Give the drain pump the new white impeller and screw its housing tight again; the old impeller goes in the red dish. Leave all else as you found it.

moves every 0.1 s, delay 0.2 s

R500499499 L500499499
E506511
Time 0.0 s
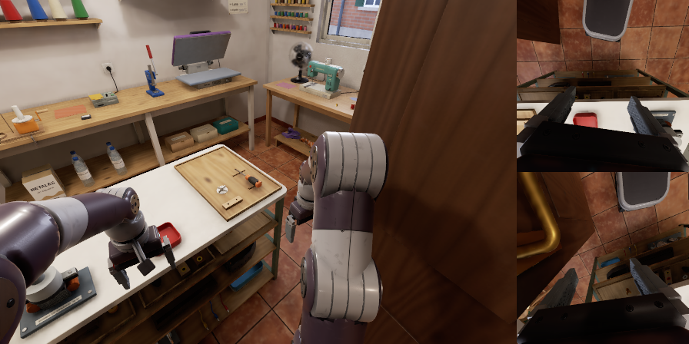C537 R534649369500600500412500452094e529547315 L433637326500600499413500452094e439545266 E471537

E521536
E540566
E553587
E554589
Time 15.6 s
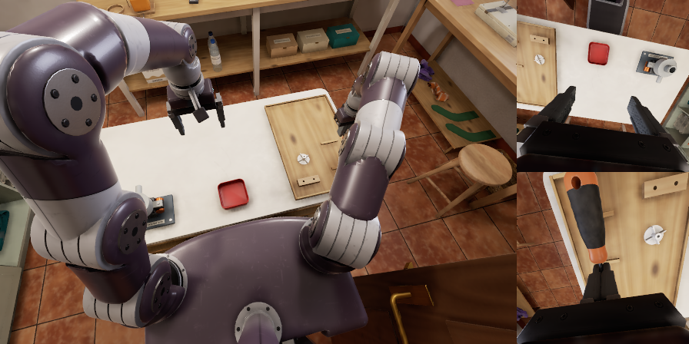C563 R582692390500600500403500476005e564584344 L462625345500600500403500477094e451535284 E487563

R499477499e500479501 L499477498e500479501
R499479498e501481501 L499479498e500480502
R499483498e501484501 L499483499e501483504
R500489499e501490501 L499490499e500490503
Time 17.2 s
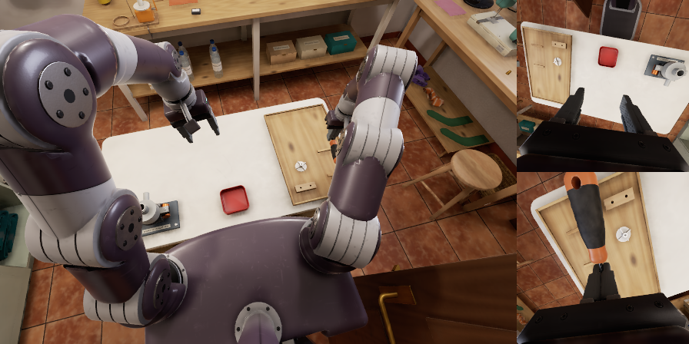C563 R567692384490599498400490500005e559579344 L461634344518598503404518477065e447536286 E487563

R444496473490525511500 L496529495506500479500
R443495473490525511500 L496528495506500480500
R444495474489525511500 L496525495505500481500
R444495473487525511500 L496519496504500485500
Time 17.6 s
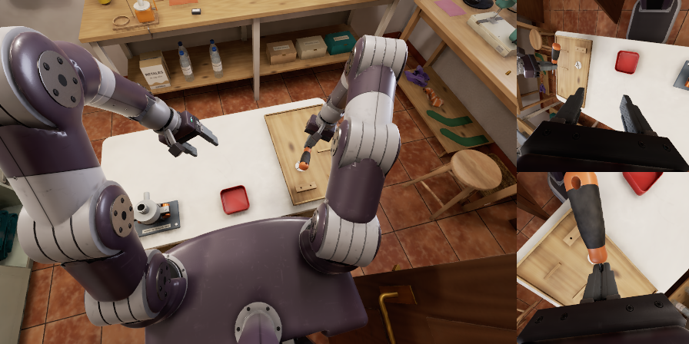C563 R544691373473596493410478539005e552574344 L460647343547587510415548479065e439541294 E487563

R444495473486524510500 L497512497504499490500
R445494474485523510500 L499505498
R445494474485523510500 L501500498501500499500
R446494474484522509500 Le501505494
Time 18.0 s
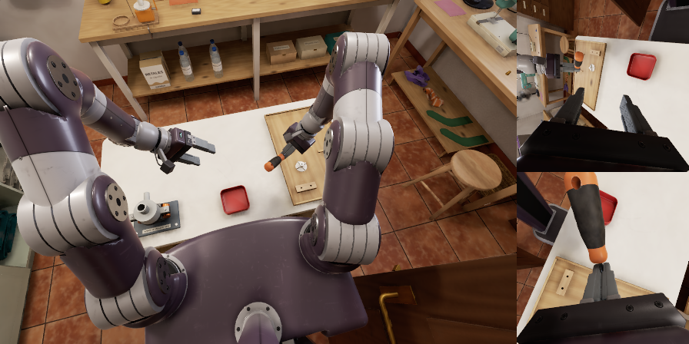C563 R520690363457589489435477572005e543573343 L459656341566574516428567483065e430550303 E487563

R447494475484520508500 Le501505494
R452493479486516507500 Le501505495
R457493482489512506500 Le501505496
R468493487493508505500 Le501505496
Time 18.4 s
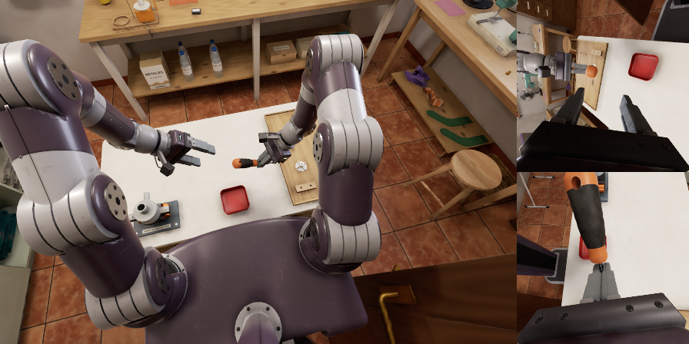C563 R496688352442580486464490593005e531574343 L459656341566573516429568483065e429551303 E487563

R481494492496504503500 Le501505496
R491496495
hold
Le501505496
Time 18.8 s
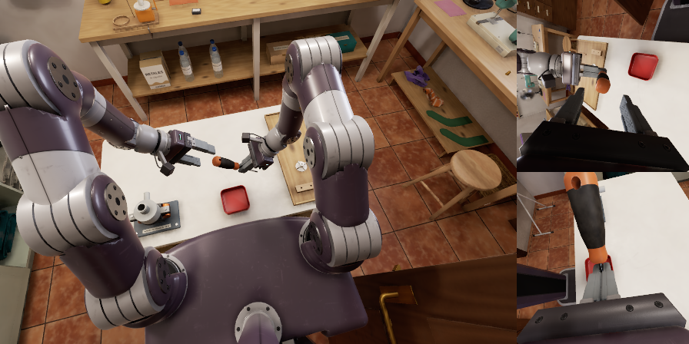C563 R483685347436575484476500597005e524574341 L459656341566573516429568483065e430551303 E487563

hold
Le501505496
Le501505496
Le501505496
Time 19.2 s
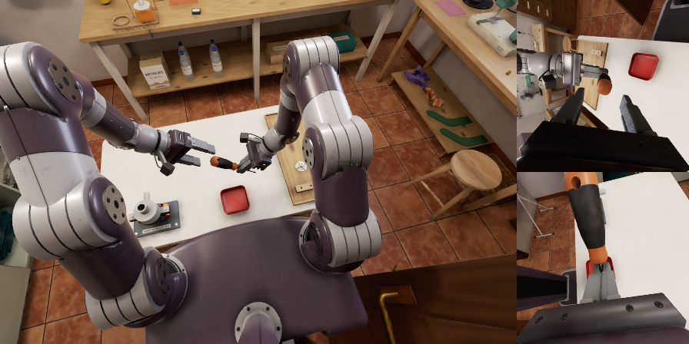C563 R482685347435575484476500597005e523574341 L459656341566573516429568483065e430551302 E487563

R501499499
L500499498
R501500499
L501499498
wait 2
L507507499
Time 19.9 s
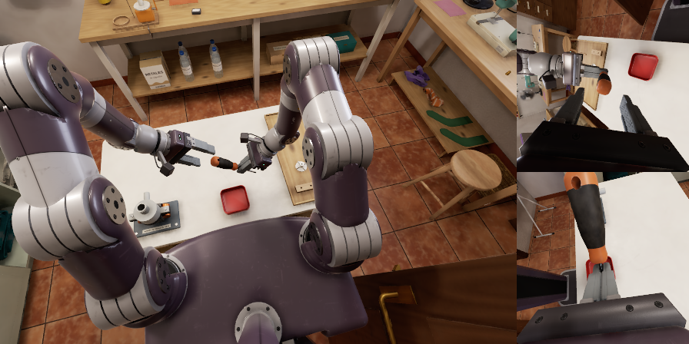C563 R482685347435575484476500597005e523574341 L459656341566573516429568483065e430551302 E487563

L516517499
L526528501499500499500
L532534504
L532534504
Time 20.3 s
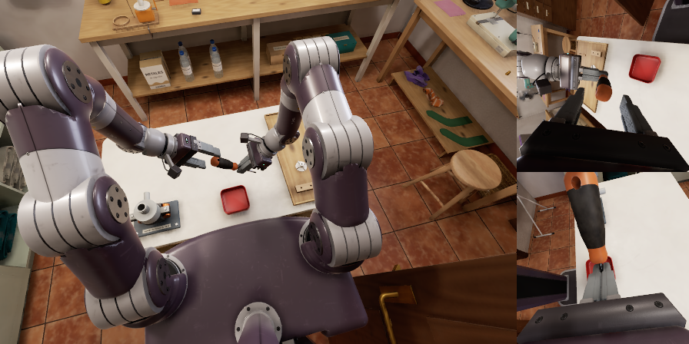C563 R482685347435575484476500597005e523574342 L464661341566573516429568483065e431553305 E487563

L527528504
L518518502
L509509500501500500460
L503503499501500500460
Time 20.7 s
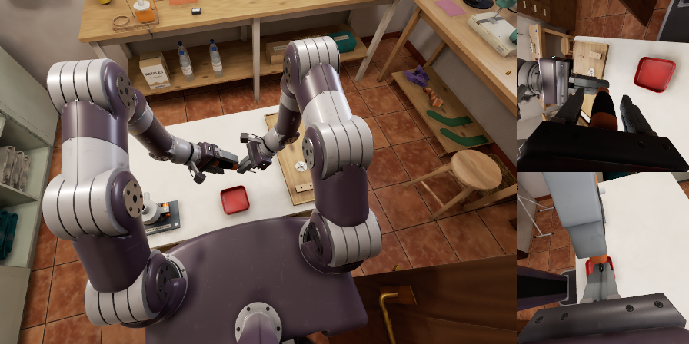C563 R482685347435575484476500597005e523574341 L476674343567573515429568482065e438565314 E487563

L501500499500500500460
L501500500500500500500
hold
hold
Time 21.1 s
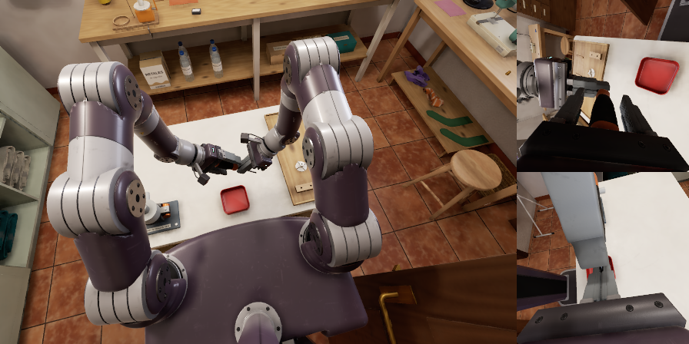C563 R482686347435575484476500597005e523574342 L477676344567573515429569483065e440567316 E487563

L502500499500500500460
L501500499500500500469
R499498499500500500531
L501501499
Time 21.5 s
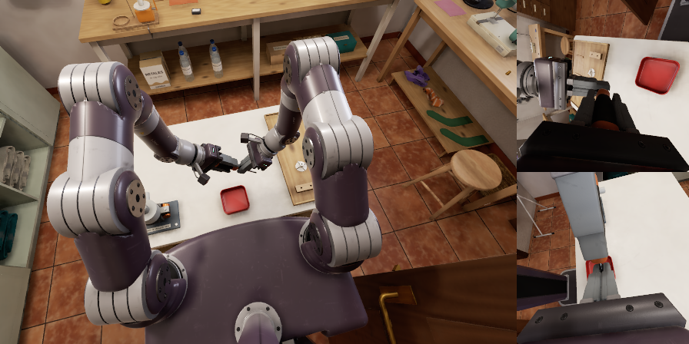C563 R482686347436575484476500597005e523574341 L477676344567573515429569483030e440567316 E487563

R499498499
hold
R501498499 L500498499
R508495500
R516491502502499500524
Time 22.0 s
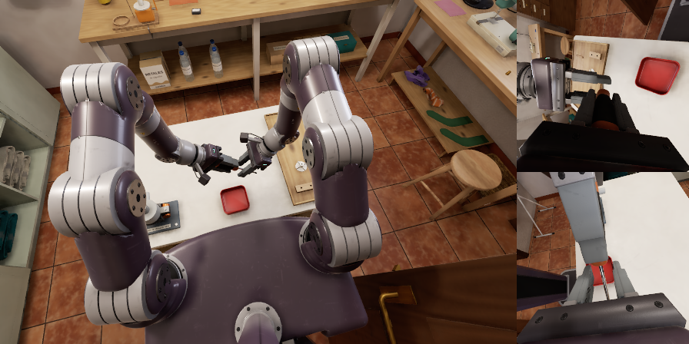C563 R482685347436575484476500597036e523574341 L478676344567573515429569483030e440567316 E487563

R528487505505495499500
R537486506509490496500 L500498498
R539490504516482493500 L496496495500500503500
R534497502521475491500 L491493491499500507500
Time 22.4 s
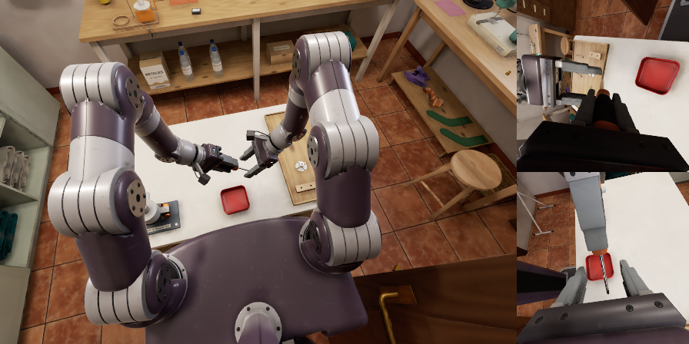C563 R489682348436576485474497596060e528570340 L478676344567573515429569483030e440567316 E487563

R530502499522470489500 L484489484497500513500
R527505499521467487500 L479485479495500518500
R525506499519466486500 L478485476495500520500
R526506499518465486500 L477486475495500522500
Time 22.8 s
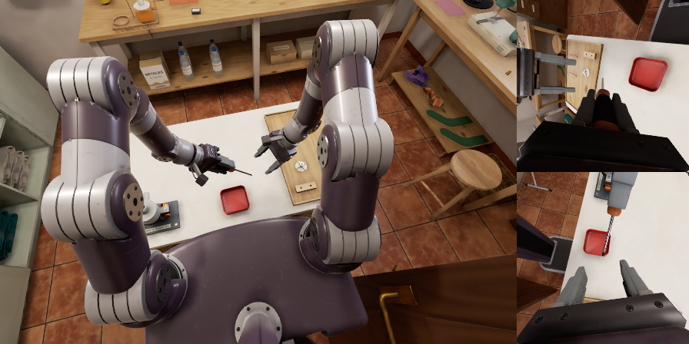C563 R504680350451586488442478578060e534563336 L474673340559580514423560481030e441561312 E487563

R526505499516464486500 L477487475494500522500
R526505499513464486500 L478489476494500521500
R525504499510465485500 L480492478495500520500
R523504499508468486500 L482494480496500519500
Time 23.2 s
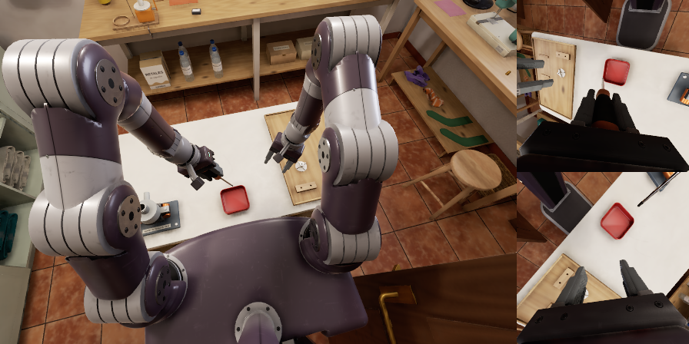C563 R515682350474596494408477533060e532560333 L464667330532595507408533478030e445548302 E487563

R518503499506474488500 L485495484497500516500
R513502499504481491500 L489497488498500511500
R506501499502489495500 L494499493499500506500
hold
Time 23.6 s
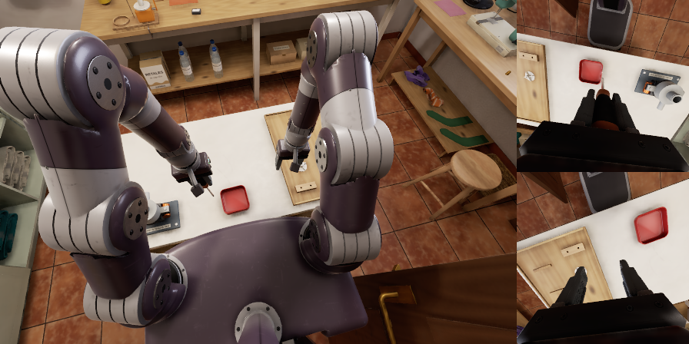C563 R525684350495600498401495486060e530559334 L456664322506600501403506477030e450542296 E487563

hold
hold
B500502500
B500510500
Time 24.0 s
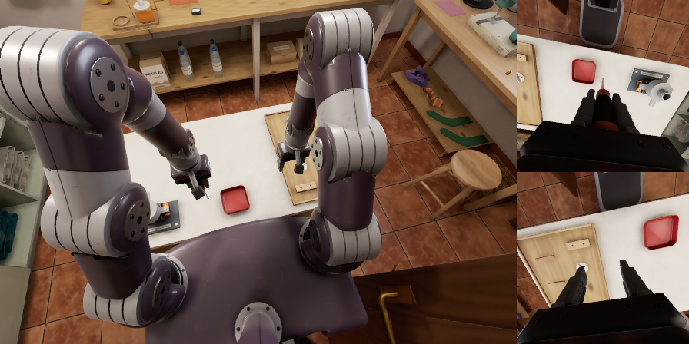C563 R527685350500600500403500476060e529559334 L455664321500600500403500477030e451542295 E487563

B500523500
L496499498500500500500 B500536499
R494498497 B501548499
B501556500
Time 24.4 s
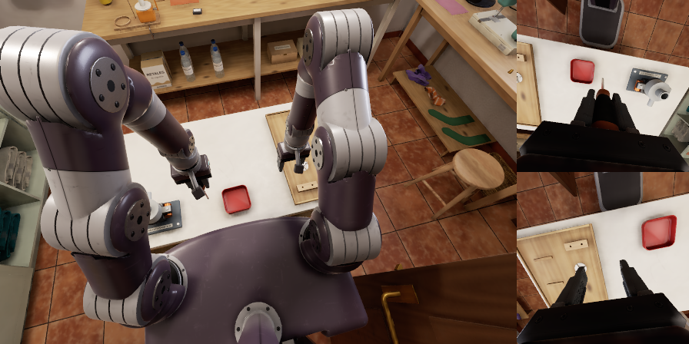C563 R525685350499600500403499477060e526559334 L453664321500600500403500477030e448542295 E487563

B500562500
B500562499
B501560499
B501556500
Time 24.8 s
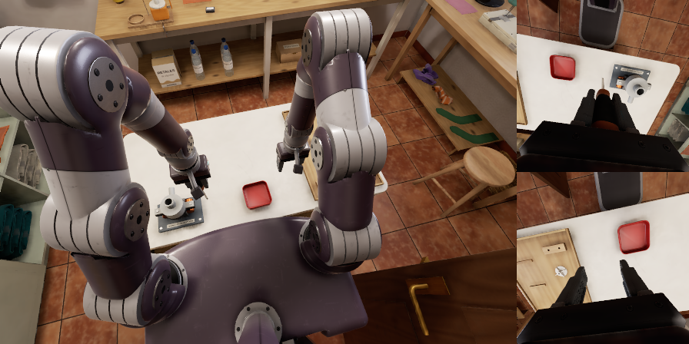C563 R526685350500600500403500476060e529559334 L454664321500600500403500477030e451542295 E487563

B500548500
B500539499
B500526499
B500514500
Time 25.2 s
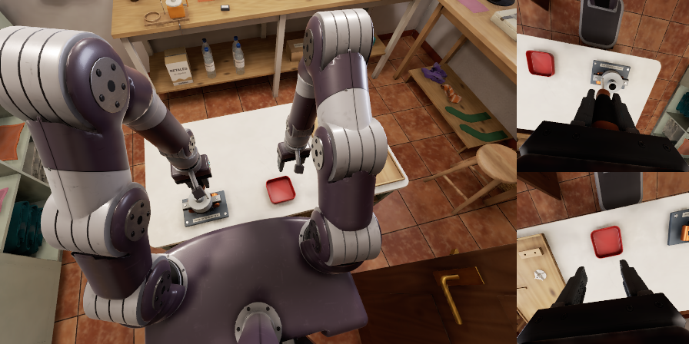C563 R527685350500600500403500477060e530559335 L455664321500600500403500477030e453542296 E487563

hold
hold
hold
hold
